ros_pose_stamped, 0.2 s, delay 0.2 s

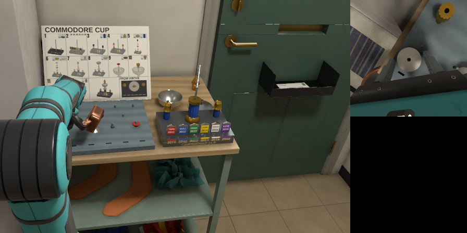R 448 150 815, 19 35 -91, 87 -48 0, 71. Camera -502 -244 1590, 82 0 -57, 5 -100 8
pose: {position: {x: 0.4476, y: 0.1501, z: 0.8151}, orientation: {x: -0.843, y: -0.497, z: -0.178, w: 0.106}}
gripper: {position: 0.0708}

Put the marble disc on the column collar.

pose: {position: {x: 0.4477, y: 0.1501, z: 0.8151}, orientation: {x: -0.843, y: -0.497, z: -0.178, w: 0.105}}
gripper: {position: 0.0226}
